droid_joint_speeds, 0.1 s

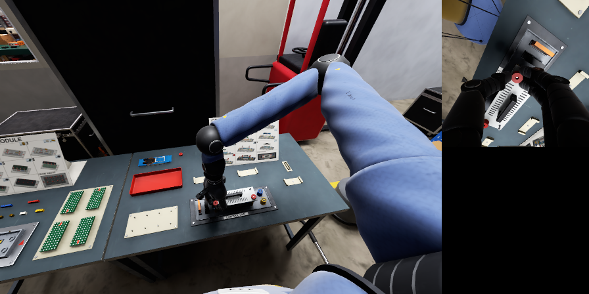R joints 95 27 -112 133 -73 -10 167, 492 -70 102, 0 0 -100, 89 46 0, 13, tips 0 -18 177, 15 17 178, -15 18 178. Torso joints 809. Base. Head -12 43. Camera 138 -22 780, 71 -14 -68, -20 -98 0

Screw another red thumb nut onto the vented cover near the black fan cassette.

[0.07, -0.01, -0.04, 0.01, 0.05, 0.03, -1.60, 0.87, 0.000, -0.025, -0.003, 0.000, 0.024, 0.000, 0.000, 0.022, 0.001, 0.007, 0.000, 0.000, 0.00, 0.00, 0.00]
